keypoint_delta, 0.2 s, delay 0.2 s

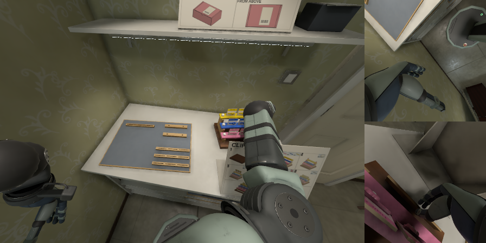R 402 653 425, -2 97 24, 1 24 -97, 8, tips 11 23 105, 18 44 105, 4 44 104, -8 34 55. L -317 381 2, -9 55 -83, 27 -79 -55, 81, tips 13 10 103, 18 -89 104, 3 -90 105, -11 -90 102. Base. Head -26 47. Camera 719, 0 73 68, 100 0 0

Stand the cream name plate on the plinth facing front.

R500437500501501495501499503t500500500i500499499m500500500r500500499 L500500500499500500500500500 B500500500
